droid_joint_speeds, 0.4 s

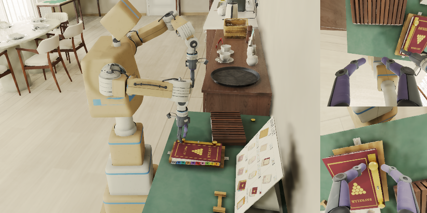R joints 84 7 -109 95 -71 -8 111, 331 -103 80, 0 0 -100, 39 92 0, 36, tips 0 -27 146, 0 26 147. L joints 116 8 -103 89 -81 26 -100, 394 112 304, 0 0 -100, 0 -100 0, 38, tips 0 28 146, 0 -27 147. Torso joints 583. Base. Camera 318 -1424 1007, -6 87 -48, 100 4 -6

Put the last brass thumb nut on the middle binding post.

[0.36, 0.01, -0.03, 0.26, 0.01, 0.27, 0.24, 0.72, 0.000, 0.000, 0.000, 0.000, 0.000, 0.000, 0.08, -0.01, -0.14, 0.04, 0.16, 0.08, 0.06, 0.70, 0.000, 0.000, 0.000, 0.000, 0.000, 0.000, 0.004, 0.000, 0.000, 0.000]
